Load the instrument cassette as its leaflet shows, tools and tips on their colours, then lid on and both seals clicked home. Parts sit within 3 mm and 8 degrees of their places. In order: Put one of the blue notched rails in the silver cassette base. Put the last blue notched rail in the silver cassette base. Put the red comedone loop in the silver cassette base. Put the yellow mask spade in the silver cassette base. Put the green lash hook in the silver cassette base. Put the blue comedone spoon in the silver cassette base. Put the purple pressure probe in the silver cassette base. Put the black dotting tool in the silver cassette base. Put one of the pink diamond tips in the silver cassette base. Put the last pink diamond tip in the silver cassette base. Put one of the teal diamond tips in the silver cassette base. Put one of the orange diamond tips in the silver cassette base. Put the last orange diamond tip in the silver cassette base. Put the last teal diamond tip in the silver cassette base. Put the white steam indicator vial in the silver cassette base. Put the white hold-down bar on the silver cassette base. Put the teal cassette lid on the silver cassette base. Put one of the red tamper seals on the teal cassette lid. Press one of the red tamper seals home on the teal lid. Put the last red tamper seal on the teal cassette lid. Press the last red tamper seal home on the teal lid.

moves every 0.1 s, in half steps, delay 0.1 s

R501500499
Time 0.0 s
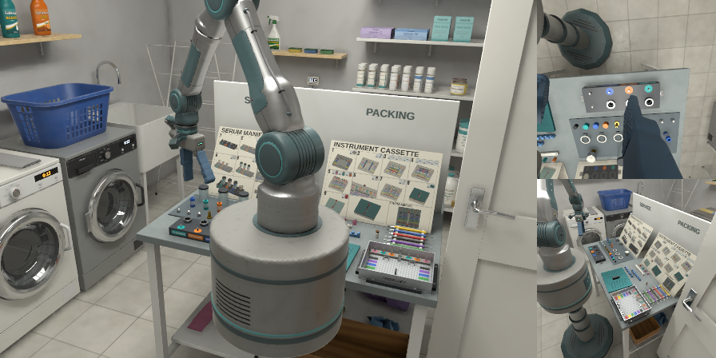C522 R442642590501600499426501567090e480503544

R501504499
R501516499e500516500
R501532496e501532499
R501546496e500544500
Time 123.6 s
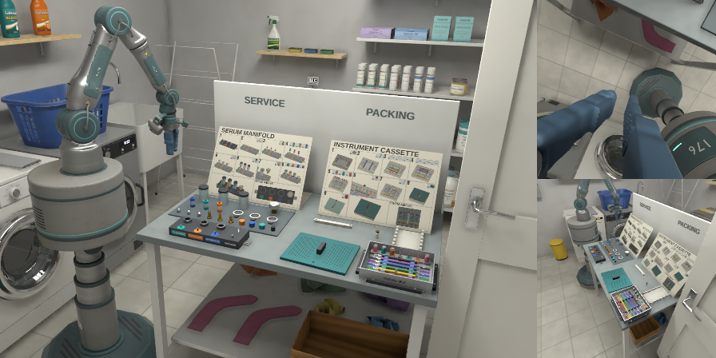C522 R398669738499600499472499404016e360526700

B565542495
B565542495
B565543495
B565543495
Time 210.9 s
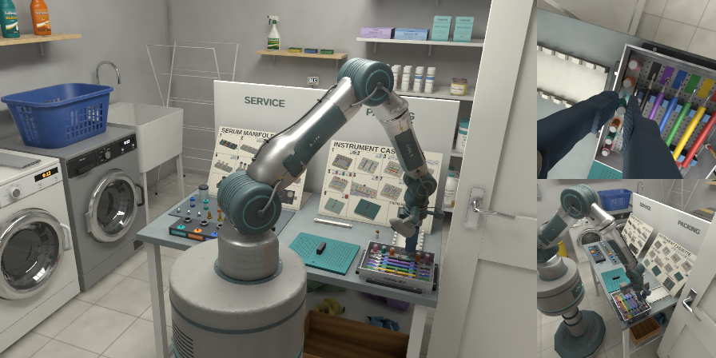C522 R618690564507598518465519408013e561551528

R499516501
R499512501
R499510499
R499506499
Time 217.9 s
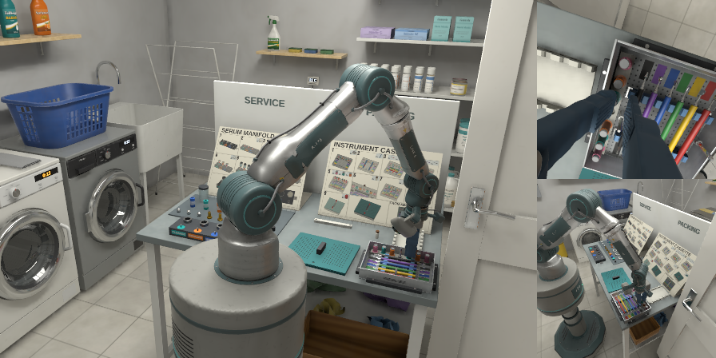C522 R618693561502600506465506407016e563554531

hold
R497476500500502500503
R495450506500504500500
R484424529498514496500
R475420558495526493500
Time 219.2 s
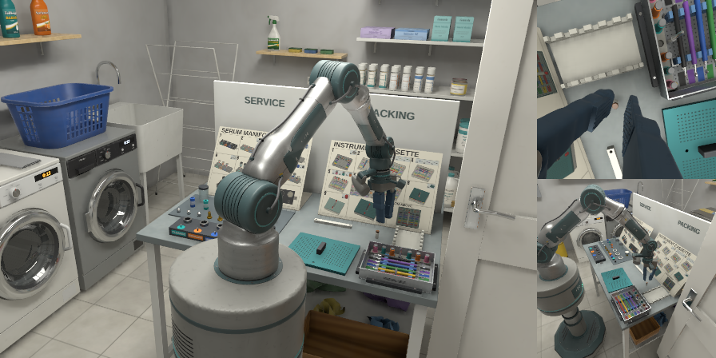C522 R603683599510599486419500441019e547557555

R497528500
hold
R500500497501500499500
hold
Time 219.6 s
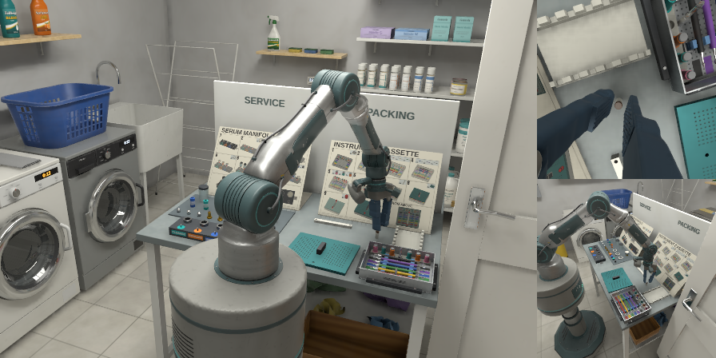C522 R602690601509598485417499444019e549562559

R499502499
R499504499
R501518499
R504530496501500501500
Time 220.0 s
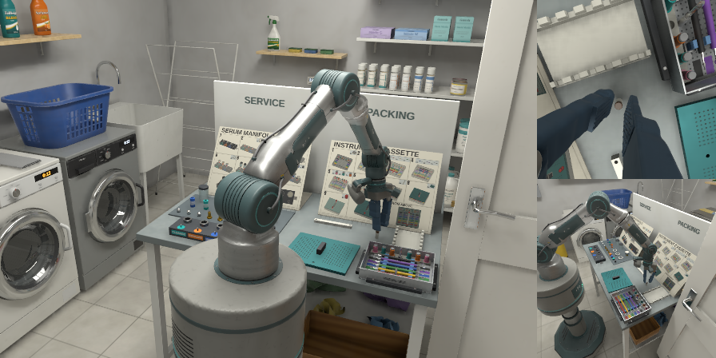C522 R602691601510598485417500444019e549562559

R503534497
R503528500
R500516500
hold
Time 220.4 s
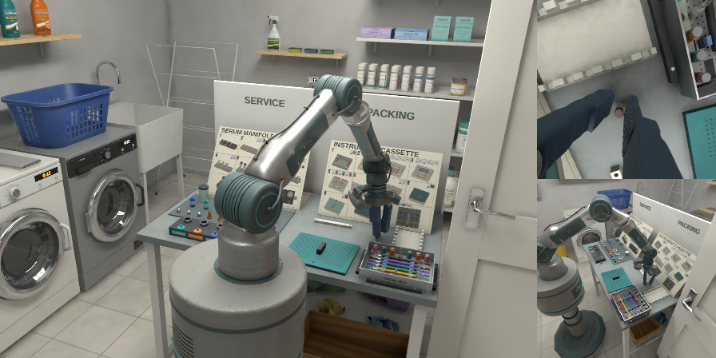C522 R603697601509599486417500444019e551566560

hold
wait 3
R500500497500500500491
hold
hold
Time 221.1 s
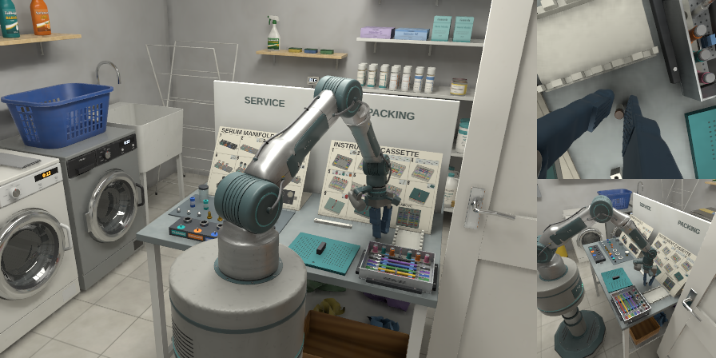C522 R603698600509599486417500444019e551566560

hold
hold
hold
R499496499
R499490499
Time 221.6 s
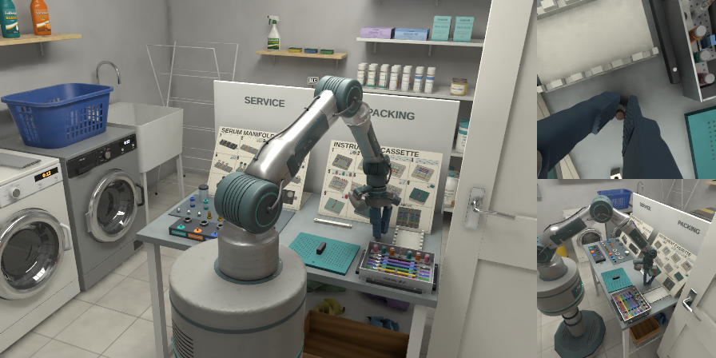C522 R603698600509599486417500444011e551566560

R502478486501508499500
R508466461503524497500
R516460431503544494500
R522462404501562493500
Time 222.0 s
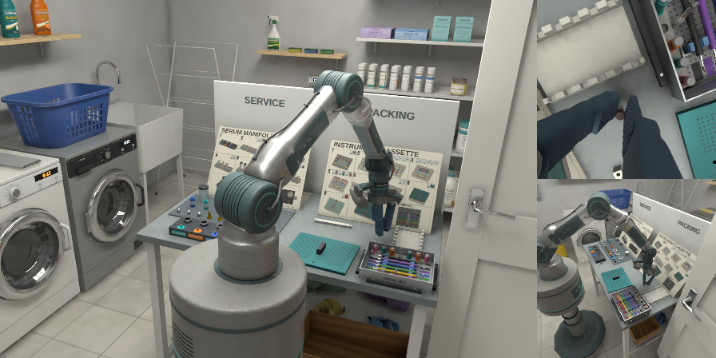C522 R604692595509599486411502454011e551562557

R524466390502572491500
R526472388501572490500
R521484406498562493500
R514498434498544496500
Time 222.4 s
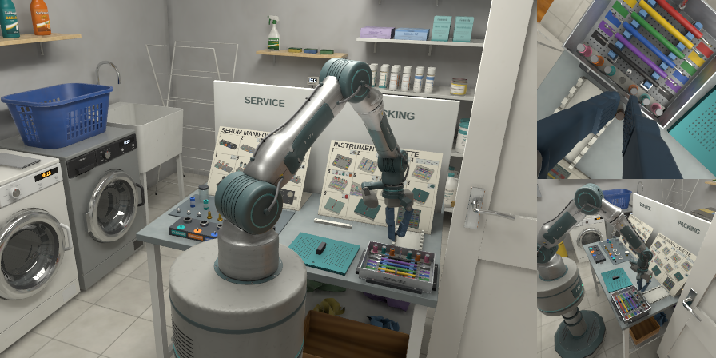C522 R609685573508598483400509503011e552552545

R507506463498524496500
R501504484
hold
R499500499
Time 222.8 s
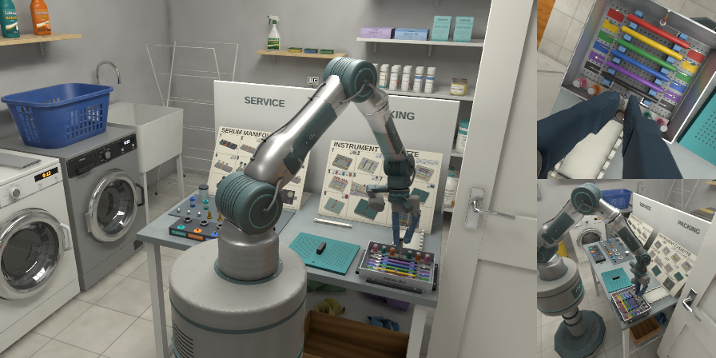C522 R610686566507598481402511519011e554551541

hold
hold
R501516499499502504500
R503530500499502507500
R503538500
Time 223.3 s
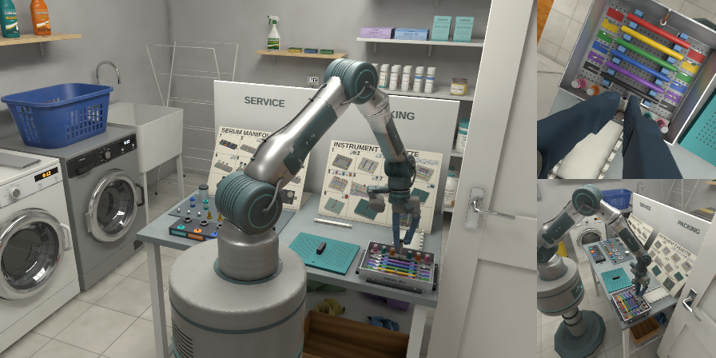C522 R611688566505598480402509519011e555552542

R499534499
R499526499
R499518499
R497508500
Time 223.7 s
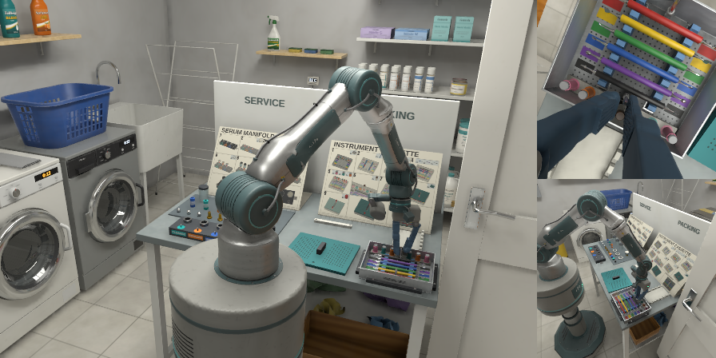C522 R611694566504598480402508519011e559557544

hold
R499502499
hold
R499502499500500500503
hold
R499498499
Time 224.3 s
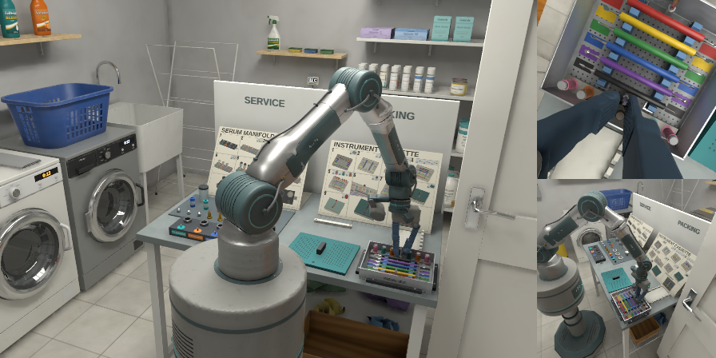C522 R611695566504598480402508519011e559558544

R499486499
R499470499
R499460499
R499460499
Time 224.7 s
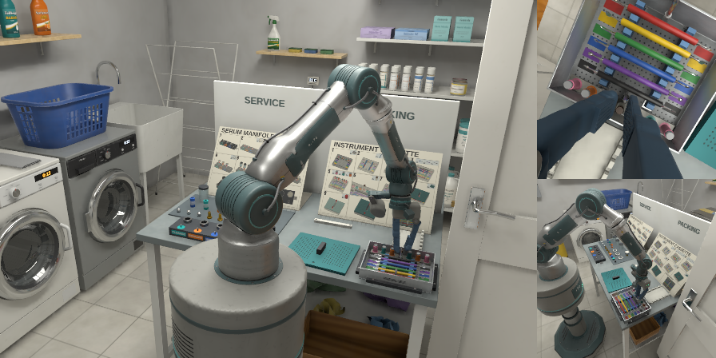C522 R611690566504598480402508519014e558556543

R499474499
hold
hold
hold
R481486524503484503510
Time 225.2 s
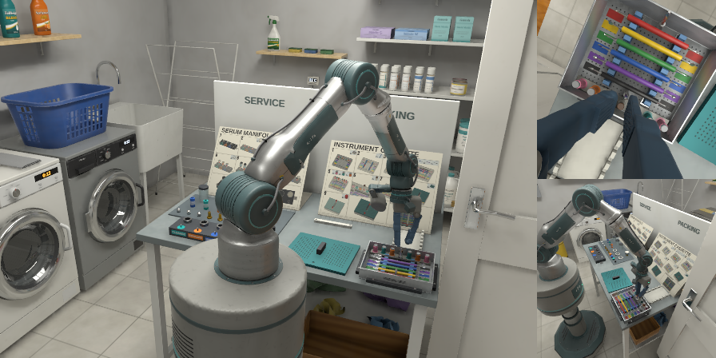C522 R611686566504598480402508519014e556553541

R461476549505468507500
R441484574506452508500
R429506587508440512500
R424516596506434514500
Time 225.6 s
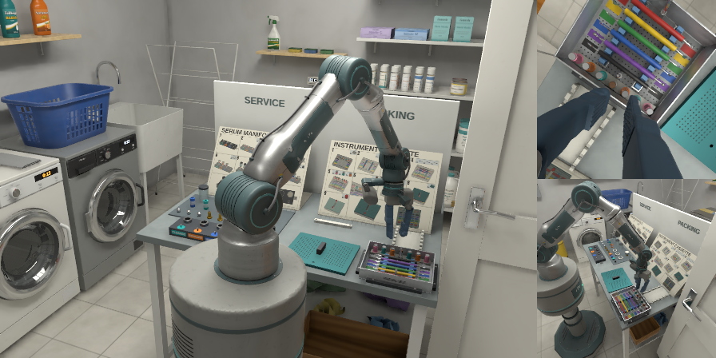C522 R604683575504599484400504498024e551550544

R424516596505434515500
R423516594505436515500
R423518594502436515500
R423518594499434516500
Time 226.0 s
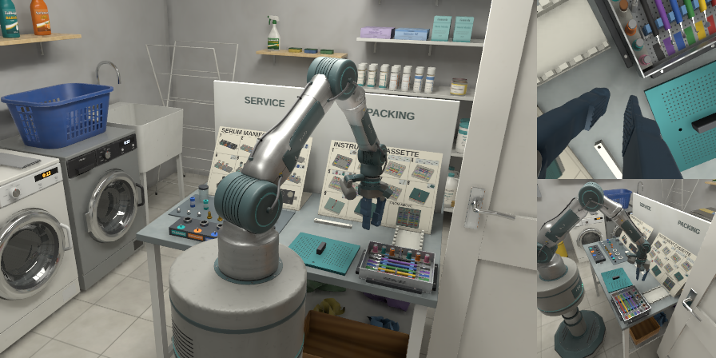C522 R588686596500599488412494452024e544553555

R423518594499434516500
R428520589498438514500
R435522581496444513500
R452524559496458510500
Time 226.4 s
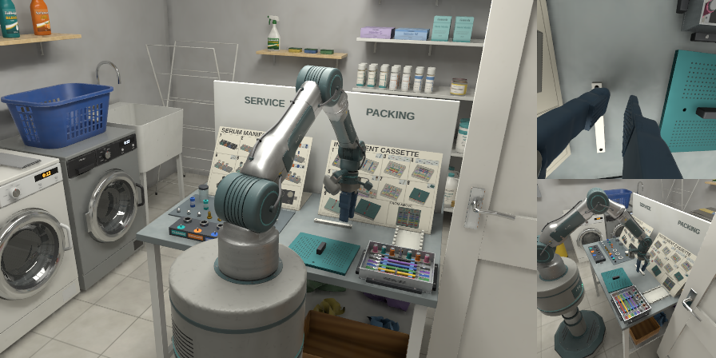C522 R573690616495599485446485417024e537561567

R469524534497474506500
R488516513500490503500
R494506503501498501500
hold
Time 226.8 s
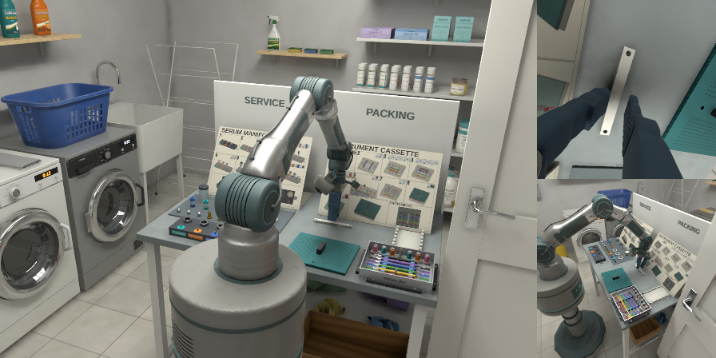C522 R565694625494598481466480408024e534569574

R500500497
hold
hold
R501498496
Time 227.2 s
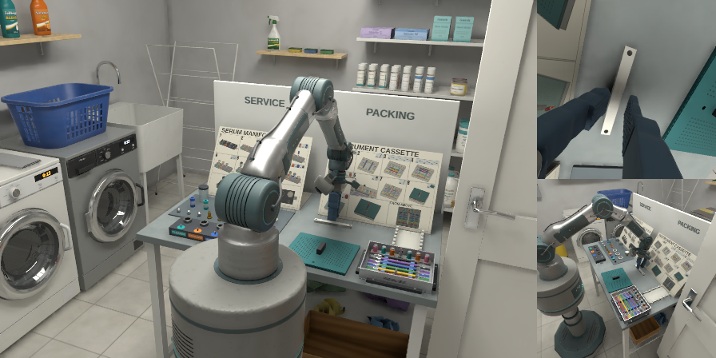C522 R565694626493598482466481408024e534569574

hold
hold
hold
R501516499
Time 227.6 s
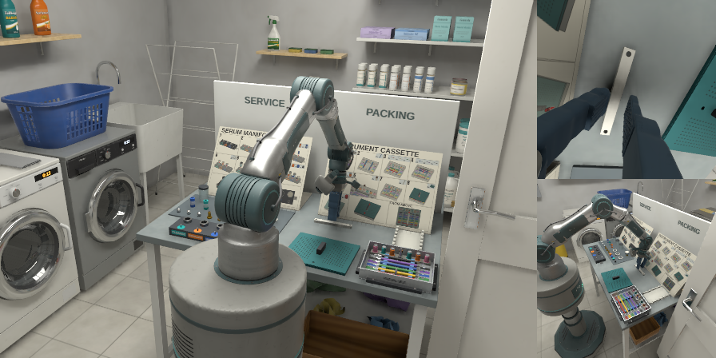C522 R566694625493598482466481408024e534569574

R503530500
R503534500
R501524501
R500514500
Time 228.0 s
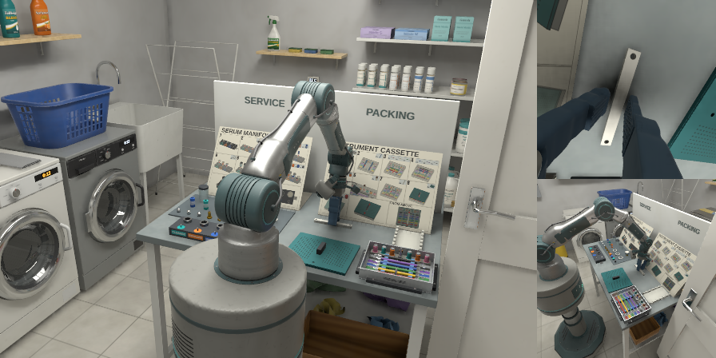C522 R566700626493598482466481408024e536572575

hold
hold
R499500499500500500488
hold
hold
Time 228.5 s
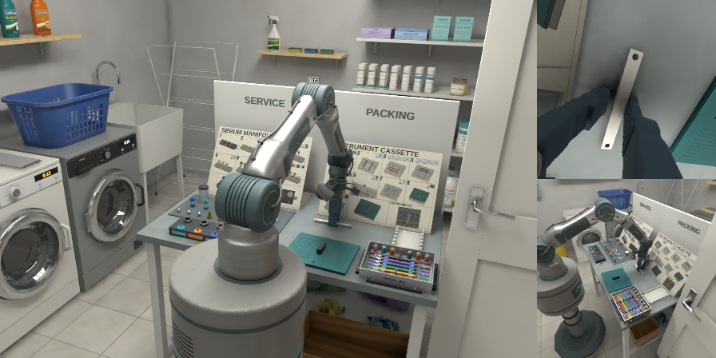C522 R566701626493598482466481408024e536573576

hold
hold
R501492499
R501482496
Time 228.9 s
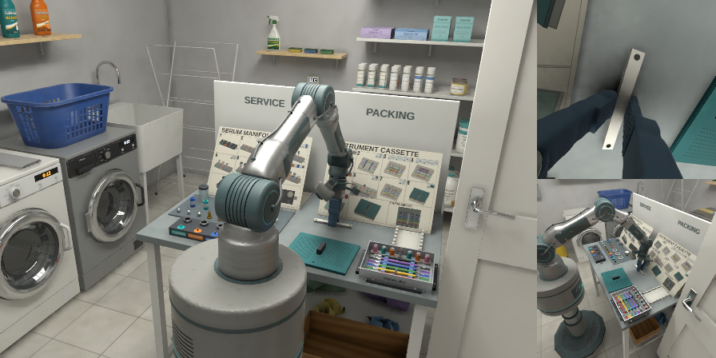C522 R566701626493598482466481408015e536573576

R507466480503510500500
R518458457501524501500
R535460426500542500500
R546470404500556500500
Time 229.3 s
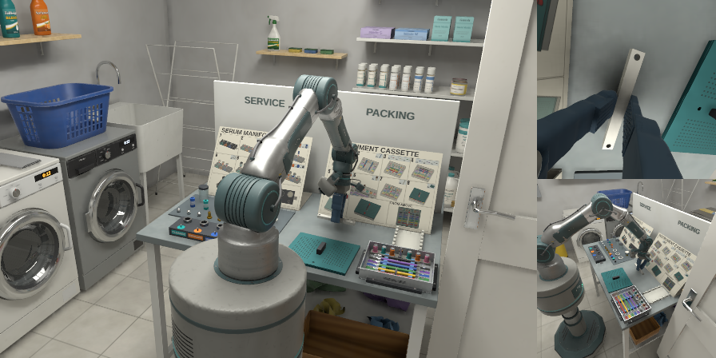C522 R569693620491598484455481413015e537567572

R551478393500562500500
R552482388499564501500
R551486390499564501500
R553486391499564501500
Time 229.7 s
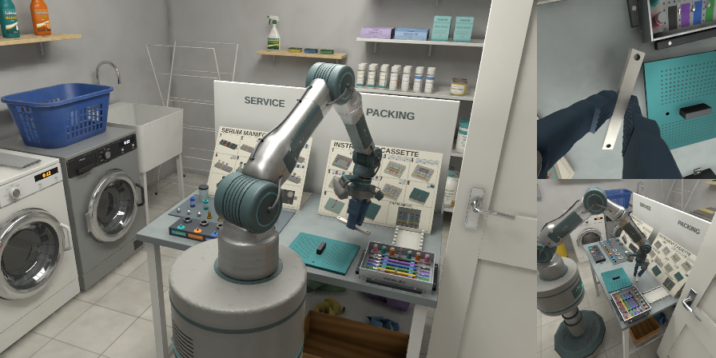C522 R580689597485598489421481442015e545557558

R553486391499564501500
R553486391499564499500
R551486390499562499500
R551486393499562499500
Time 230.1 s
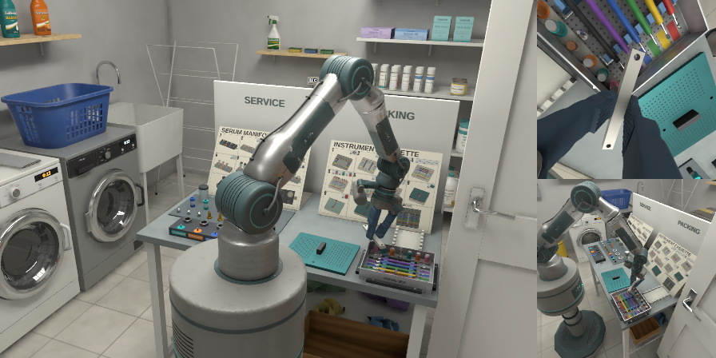C522 R591686574481598498403481485015e552550542

R551488395499562501500
R548494403499556501500
R536504427499542499500
R522512455499526499500
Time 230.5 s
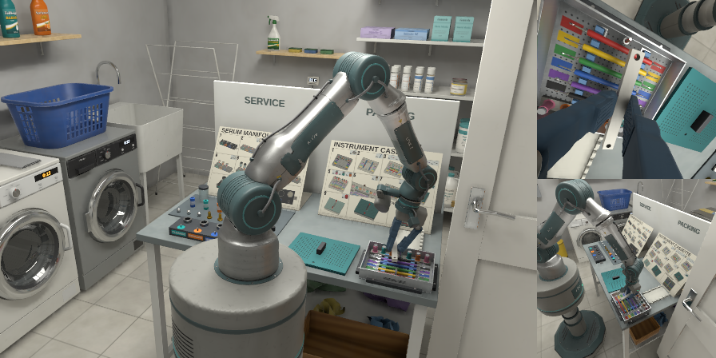C522 R601684553481598506406480527015e558546527

R507510480499512499500
hold
R497500500
hold
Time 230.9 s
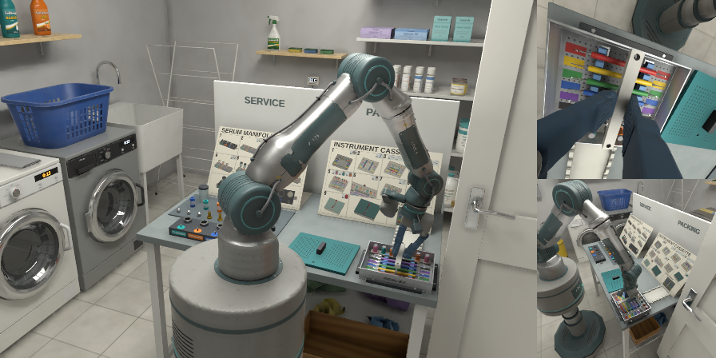C522 R603685549482598507408481535015e560547523

hold
hold
R497500500
R496500502
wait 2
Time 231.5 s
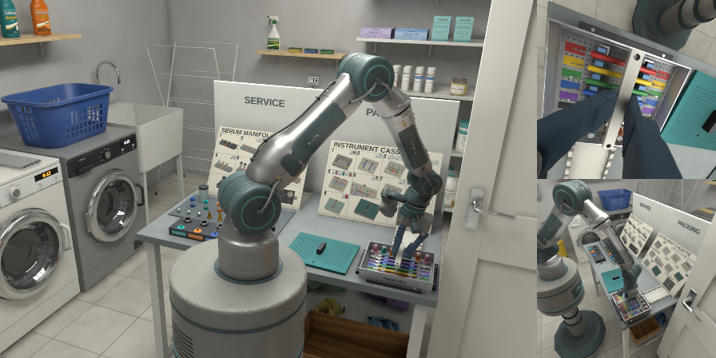C522 R603685549482598507408481535015e560547523

hold
R499508501500500508500
R499514501501500514500
R499516501
R497514500500500503500
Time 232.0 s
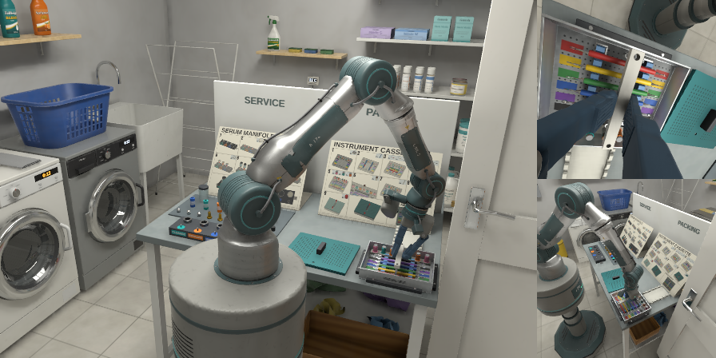C522 R603687550477597507409476535015e562549524

R497520500
R499530499
R499530499
R499524499
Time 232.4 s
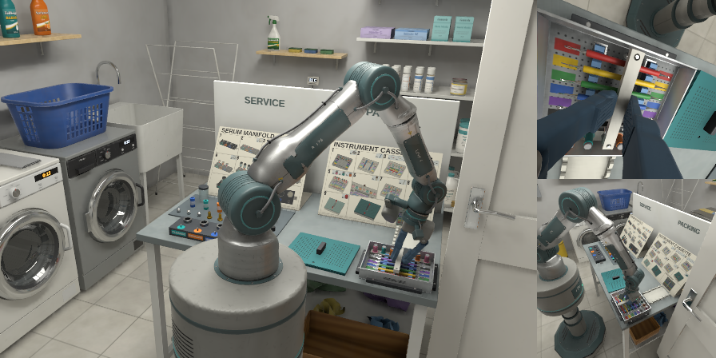C522 R603691550476597507410475535015e565553525

R499514499
hold
hold
R499502499500500500504
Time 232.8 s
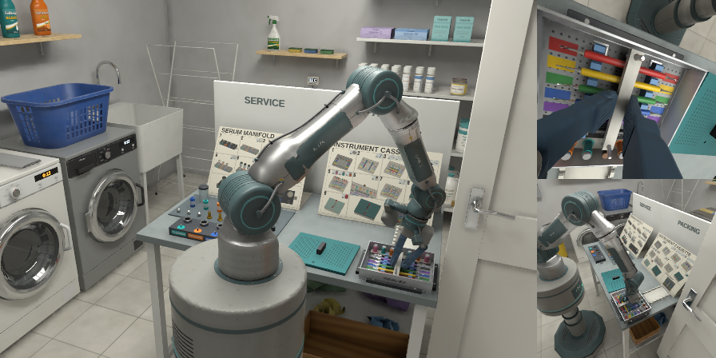C522 R603694550476597507410475535015e566555525

hold
hold
hold
R497492500
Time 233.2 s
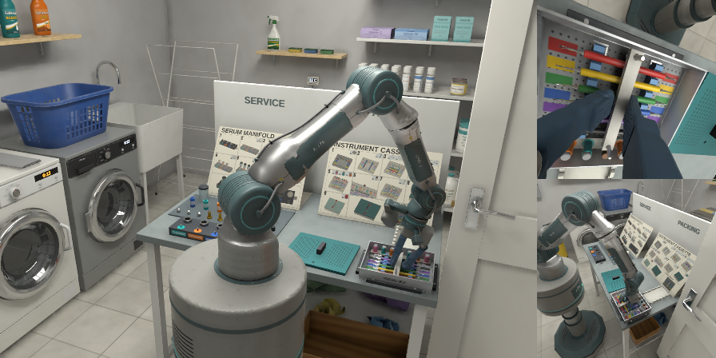C522 R603694550476597507410475535019e567555525

R497478500
R497474500
R497486500
hold
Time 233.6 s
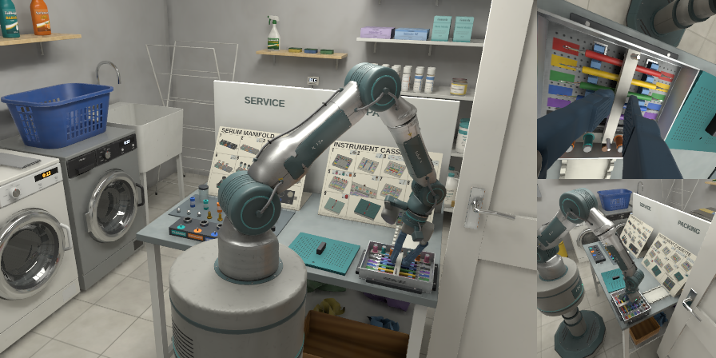C522 R603691550476597507410475535019e565552524

hold
hold
R474484511500500497505
R445470525498502493500
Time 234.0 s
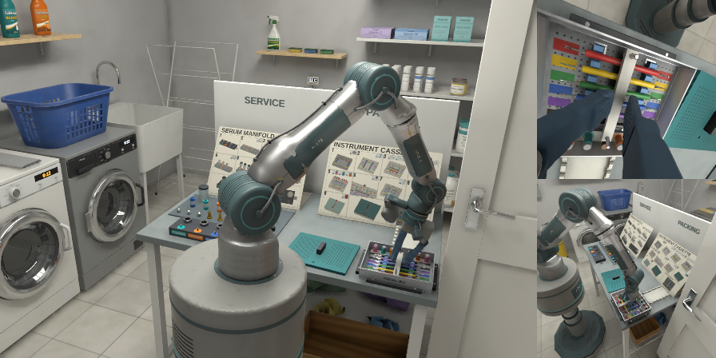C522 R602690550476597507410475535019e565552524

R413474540497502489500
R398492548495502487500
R389502551495504487500
R388504552498504487500
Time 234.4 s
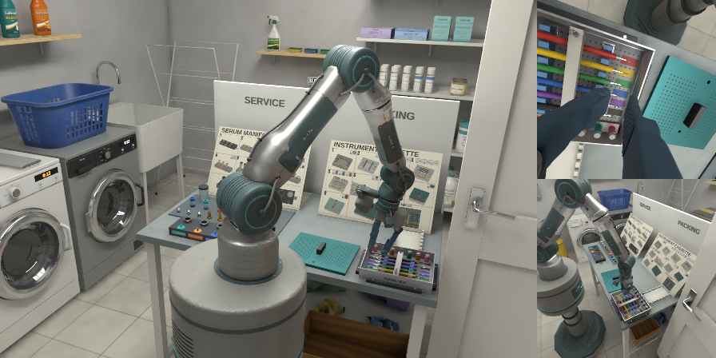C522 R584686559484599504409484537024e552543530

R388504552498504487500
R389506551497504489500
R392508551497504489500
R399510546497502489500
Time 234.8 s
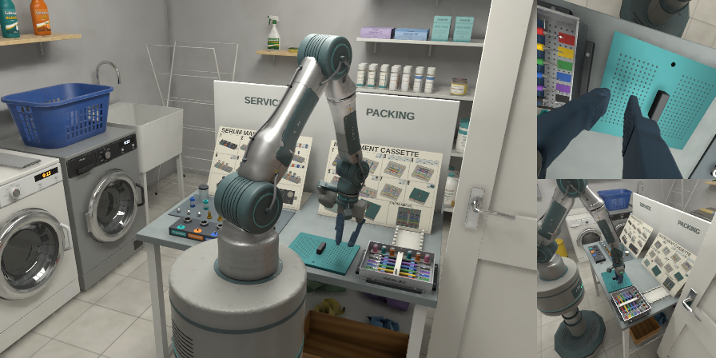C522 R561687571494600501409494540024e537537539

R425514535498502493500
R454518521500502497500
R481514507
R492506500
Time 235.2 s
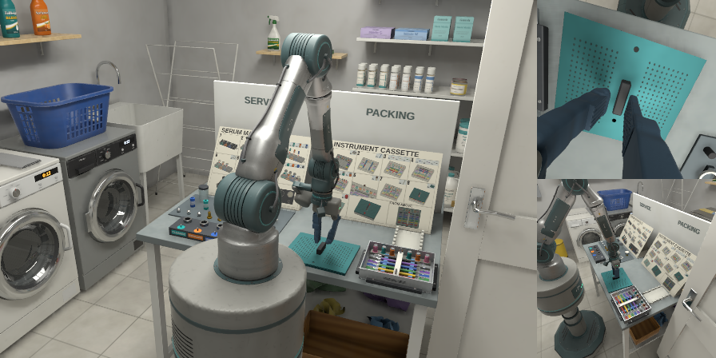C522 R547690577500600499409500542024e527537548

hold
hold
hold
hold
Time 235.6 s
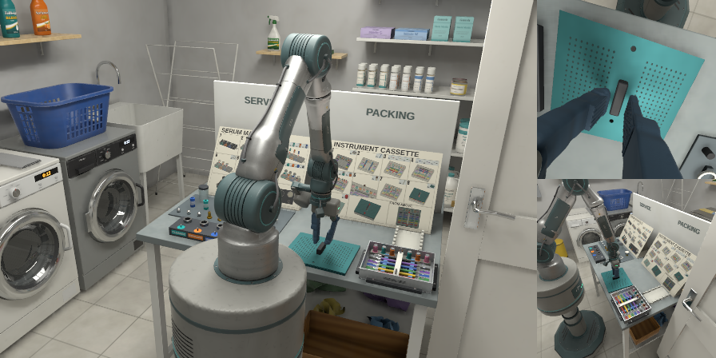C522 R547690578500600500409500542024e527538548

R500500497
R501500496
hold
hold
hold
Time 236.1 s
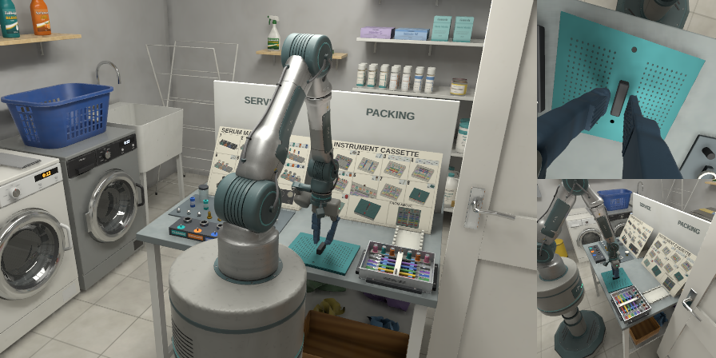C522 R547690577499600500409500542024e527537548

R500520500500500497500
R501536501
R501538501
R504528498
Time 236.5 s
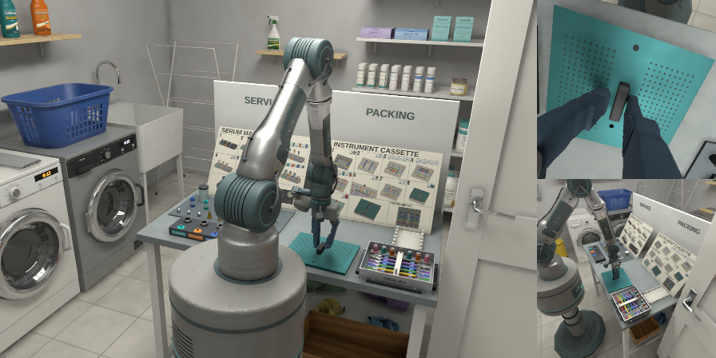C522 R547695578501600500409501542024e529540551

R501516496
R500506497
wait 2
R499500499500498500485
hold
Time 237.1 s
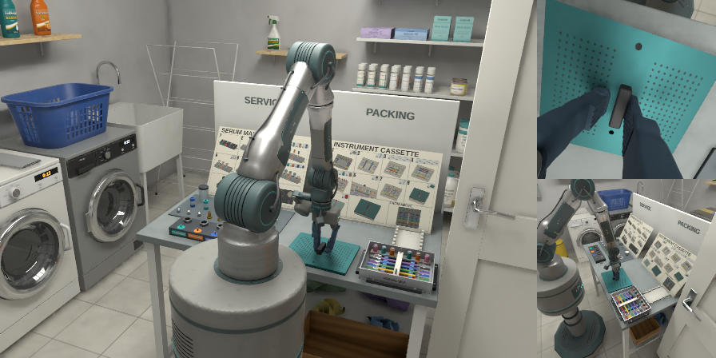C522 R548698577501600500409501542024e531543553

hold
hold
hold
hold
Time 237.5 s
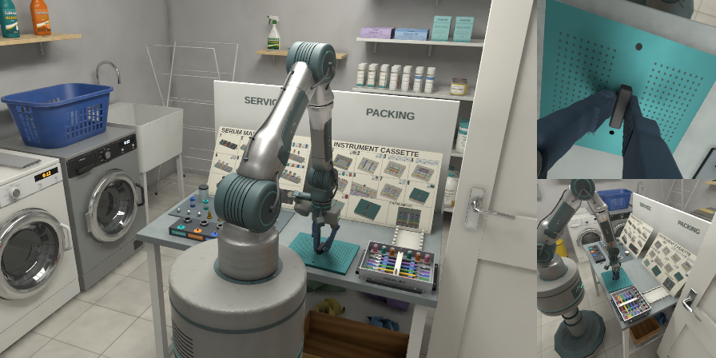C522 R548698577500600500409500541016e531543553

R499496499
R499488499
R506468497
R514442494
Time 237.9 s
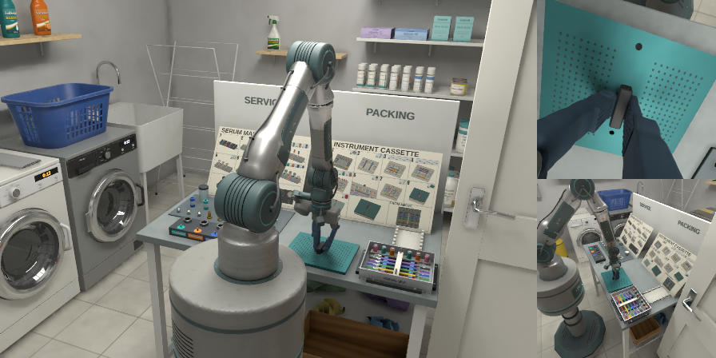C522 R547697577500600500409501541015e530542553

R539428481
R575432465500498500500
R605454455500496500500
R619478449
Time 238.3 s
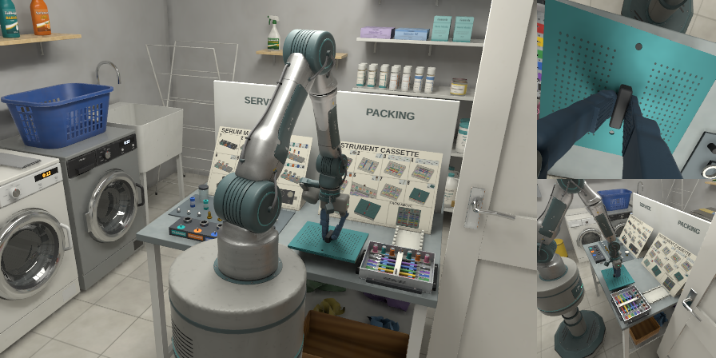C522 R556684574500600500408500540015e529534541

R623492447499496499500
R623496447499496499500
R622496449499496499500
R619500449
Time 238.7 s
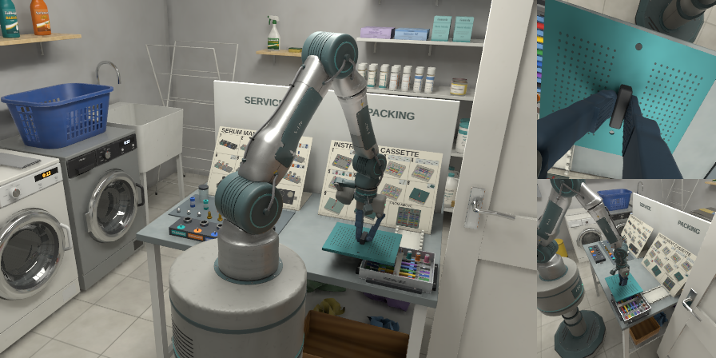C522 R582681563499600500407499538015e541536532

R601506457499498499500
R569514468
R537516483
R515508492
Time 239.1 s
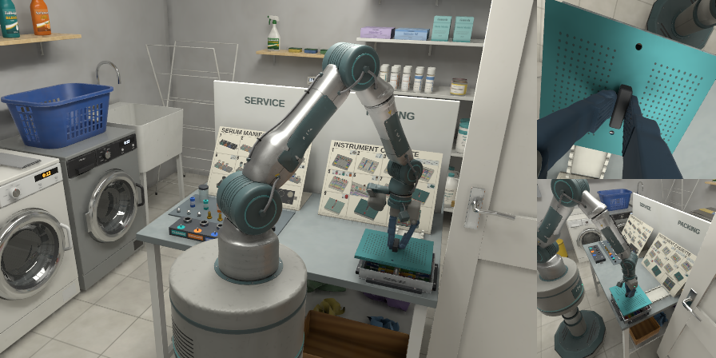C522 R603682554498600500407498536015e552542527

hold
hold
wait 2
R497500500
R496500502
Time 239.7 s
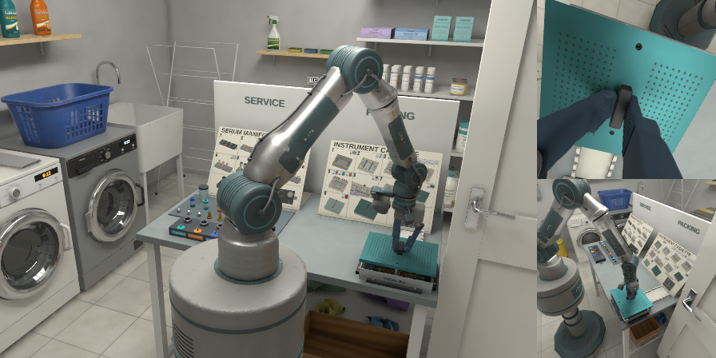C522 R605683553499600500407499536015e554543527

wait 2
R500498500
hold
R499500499
R498510496
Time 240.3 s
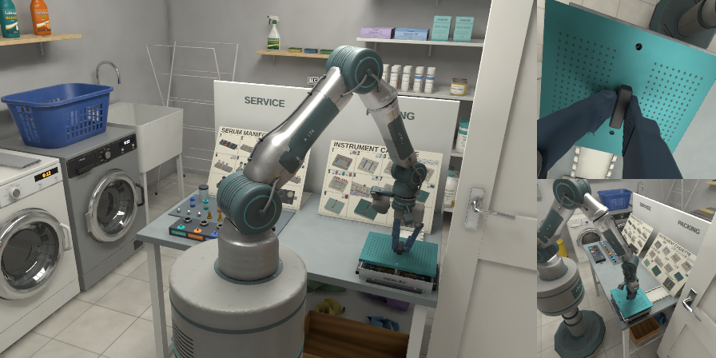C522 R605683553499600500407499536015e554543527

R498518493501498499500
R498520496
R497516497
R499514499
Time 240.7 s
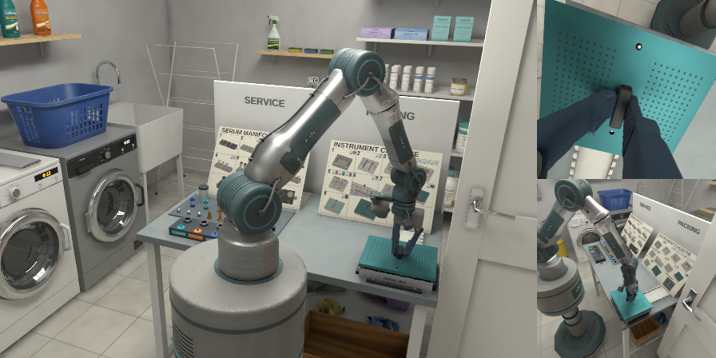C522 R605687553499600500406499535015e555544528

R499512499
R499512499
R499512499
hold
